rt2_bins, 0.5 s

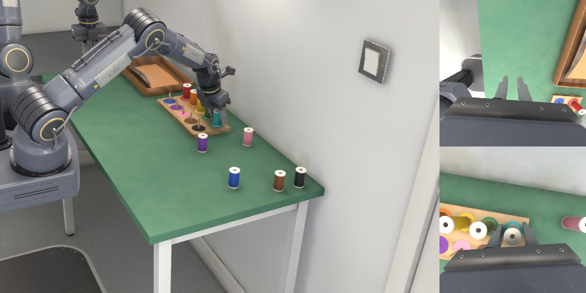R 662 -44 819, 33 9 -94, 26 -97 0, 40. L 351 349 932, 0 0 -100, 100 0 0, 20. Base. Camera -163 -1472 1617, 44 76 -48, 88 -48 6

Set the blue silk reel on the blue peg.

0 126 127 138 128 128 128 160 128 128 128 128 128 128 209 128 128 128
